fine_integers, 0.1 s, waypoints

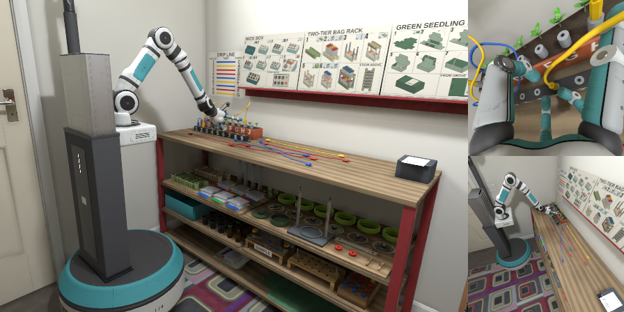R 715 -17 863, 82 17 -55, -53 -12 -84, 41, tips 0 -29 132, 111 -36 131, 17 23 132, -17 23 132, -113 -37 129. Base. Camera -623 -1312 1173, 71 65 -27, 68 -74 2
71473,-1677,86255,-17547,14219,-7734,4124,0,-2867,13246,11105,-3593,13091,1718,2284,13229,-1678,2318,13218,-11260,-3659,12908,0,0,0

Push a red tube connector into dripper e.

66755,-1896,87986,-17660,14168,-7717,4139,0,-2852,13270,11405,-3693,12791,1749,2311,13247,-1703,2343,13221,-11307,-3643,12869,-2,26,-3
